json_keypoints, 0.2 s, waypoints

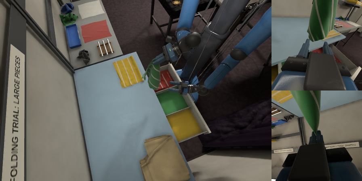R 520 -132 1202, 65 -50 -58, 61 79 0, 6. L 454 -3 946, 45 -88 -17, -89 -45 0, 48. Base. Camera 923 110 1826, -28 -30 -91, -67 74 -4
{"right": {"points": [442.6, -71.9, 1270.7, 511.9, -142.5, 1201.5, 528.1, -121.7, 1201.5]}, "left": {"points": [400.3, 102.6, 966.8, 423.4, -18.2, 946.3, 483.9, 12.4, 946.3]}, "base": [0.0, 0.0, 0.000]}

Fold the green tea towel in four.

{"right": {"points": [442.7, -72.2, 1271.0, 514.0, -140.3, 1201.8, 526.3, -124.5, 1201.8]}, "left": {"points": [400.2, 102.7, 966.8, 423.3, -18.1, 946.4, 483.8, 12.5, 946.3]}, "base": [-0.1, 0.1, 0.000]}
